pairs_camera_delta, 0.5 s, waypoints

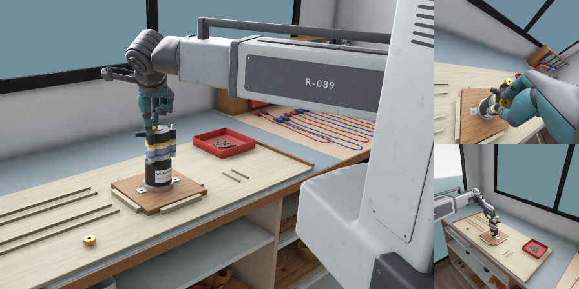R -159 -40 1066, -4 93 38, 0 -38 93, 16, tips 14 31 122, 23 62 123, 6 64 123, -8 28 64, -17 31 56. Base. Camera 572, 3 -92 -38

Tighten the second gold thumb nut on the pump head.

position x=+1 y=-3 z=+1 rotation rx=-1.7 ry=+62.4 rz=+25.4 grip=-15 thumb thumb_x=+2 thumb_y=+15 thumb_z=-5 index index_x=-1 index_y=-7 index_z=-2 middle middle_x=+1 middle_y=-7 middle_z=-3 ring ring_x=+0 ring_y=+0 ring_z=-2 little little_x=+1 little_y=+0 little_z=+1 | base forward=+0 left=+0 turn_left=+0.0
